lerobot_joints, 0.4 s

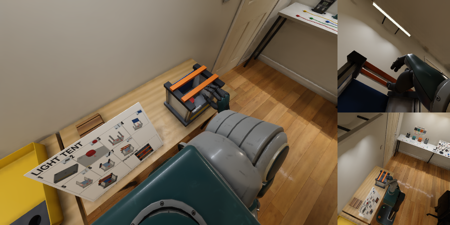R joints -35 -2 52 106 161 -67 -120, 264 -398 216, 100 5 -1, 1 1 100, 40, tips 15 19 124, 24 74 126, 7 74 126, -10 40 66, -22 39 59. Torso joints 739. Base. Head -37 62. Camera 100 -42 661, 37 -28 -89, -60 -80 0
{"j1.pos": -34.5, "j2.pos": -1.6, "j3.pos": 52.3, "j4.pos": 105.9, "j5.pos": 161.1, "j6.pos": -66.9, "j7.pos": -120.0, "grip.pos": 42, "thumb_x.pos": 14.9, "thumb_y.pos": 18.9, "thumb_z.pos": 124.3, "index_x.pos": 23.6, "index_y.pos": 74.0, "index_z.pos": 125.5, "middle_x.pos": 6.6, "middle_y.pos": 73.9, "middle_z.pos": 125.7, "ring_x.pos": -9.9, "ring_y.pos": 40.5, "ring_z.pos": 65.9, "little_x.pos": -21.7, "little_y.pos": 39.0, "little_z.pos": 59.3, "t1.pos": 739.5, "forward.pos": 0.0, "left.pos": 0.0, "turn_left.pos": 0.0, "pan.pos": -37.2, "tilt.pos": 62.4}

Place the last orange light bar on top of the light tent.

{"j1.pos": -40.2, "j2.pos": -5.6, "j3.pos": 59.1, "j4.pos": 104.5, "j5.pos": 164.3, "j6.pos": -76.0, "j7.pos": -116.0, "grip.pos": 42, "thumb_x.pos": 15.1, "thumb_y.pos": 19.2, "thumb_z.pos": 124.2, "index_x.pos": 23.5, "index_y.pos": 74.0, "index_z.pos": 125.5, "middle_x.pos": 6.6, "middle_y.pos": 74.0, "middle_z.pos": 125.6, "ring_x.pos": -9.9, "ring_y.pos": 40.5, "ring_z.pos": 66.0, "little_x.pos": -21.5, "little_y.pos": 39.0, "little_z.pos": 59.3, "t1.pos": 739.3, "forward.pos": 0.0, "left.pos": 0.0, "turn_left.pos": 0.0, "pan.pos": -37.2, "tilt.pos": 62.4}
